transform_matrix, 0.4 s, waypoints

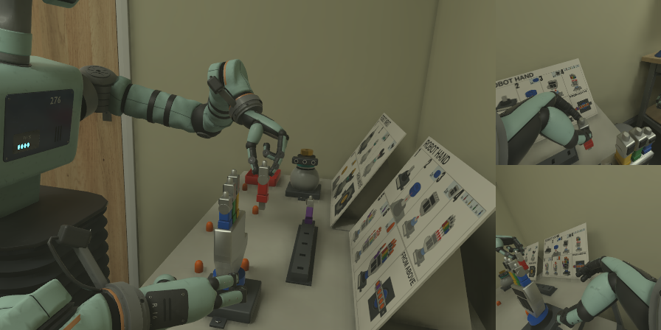R 571 -281 151, -11 92 -38, 98 16 8, 63, tips 12 1 104, 18 77 105, 3 77 105. L 599 -42 234, 1 -54 -84, -100 -1 0, 6, tips 13 -25 104, 13 -51 106, 6 -37 54. Base. Camera 707 -669 411, -21 94 -26, 97 22 4
right matrix: -0.137 0.984 -0.114 0.571 0.362 0.157 0.919 -0.281 0.922 0.084 -0.378 0.151; gripper: 0.063; thumb: 0.012 0.001 0.104; index: 0.018 0.077 0.105; middle: 0.003 0.077 0.105
left matrix: 0.003 -1.000 0.006 0.599 -0.839 -0.006 -0.545 -0.042 0.545 -0.003 -0.839 0.234; gripper: 0.006; thumb: 0.013 -0.025 0.104; index: 0.013 -0.051 0.106; middle: 0.006 -0.037 0.054
base: 0.000 0.000 0.000

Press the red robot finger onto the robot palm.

right matrix: -0.138 0.984 -0.111 0.571 0.369 0.155 0.917 -0.281 0.919 0.086 -0.384 0.151; gripper: 0.064; thumb: 0.013 0.001 0.104
left matrix: 0.009 -1.000 0.006 0.558 -0.838 -0.011 -0.545 -0.062 0.546 0.000 -0.838 0.238; gripper: 0.000; thumb: 0.014 -0.034 0.102; index: 0.014 -0.042 0.103; middle: 0.006 -0.038 0.053
